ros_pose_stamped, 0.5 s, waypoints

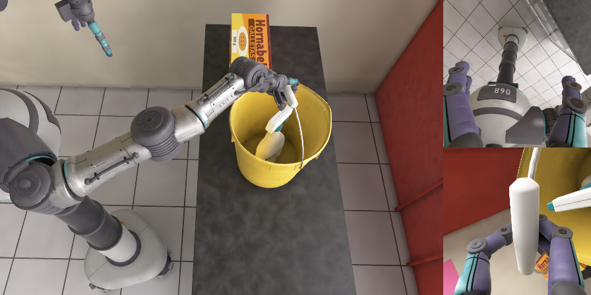R 581 -345 399, 67 -31 -67, -61 29 -74, 0, tips 0 -1 92, 8 8 95, -8 8 95. L 274 -45 565, 0 0 -100, 0 -100 0, 83, tips 0 50 96, 8 -49 97, -8 -49 97. Camera 100 -574 1077, 33 31 -89, 72 -70 2
right_pose: {position: {x: 0.5812, y: -0.3452, z: 0.3994}, orientation: {x: -0.490, y: 0.771, z: -0.343, w: 0.219}}
right_gripper: {position: 0.0000}
right_thumb: {thumb_x: 0.0000, thumb_y: -0.0010, thumb_z: 0.0924}
right_index: {index_x: 0.0076, index_y: 0.0077, index_z: 0.0947}
right_middle: {middle_x: -0.0076, middle_y: 0.0078, middle_z: 0.0948}
left_pose: {position: {x: 0.2742, y: -0.0450, z: 0.5650}, orientation: {x: -1.000, y: 0.000, z: 0.000, w: 0.000}}
left_gripper: {position: 0.0832}
left_thumb: {thumb_x: 0.0000, thumb_y: 0.0500, thumb_z: 0.0960}
left_index: {index_x: 0.0076, index_y: -0.0493, index_z: 0.0967}
left_middle: {middle_x: -0.0076, middle_y: -0.0493, middle_z: 0.0967}

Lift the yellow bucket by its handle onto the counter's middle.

right_pose: {position: {x: 0.5810, y: -0.3426, z: 0.3871}, orientation: {x: -0.490, y: 0.772, z: -0.342, w: 0.218}}
right_thumb: {thumb_x: 0.0000, thumb_y: 0.0039, thumb_z: 0.0892}
right_index: {index_x: 0.0076, index_y: -0.0050, index_z: 0.0891}
right_middle: {middle_x: -0.0076, middle_y: -0.0065, middle_z: 0.0879}
left_pose: {position: {x: 0.2725, y: -0.0448, z: 0.5653}, orientation: {x: -1.000, y: 0.000, z: 0.000, w: 0.000}}
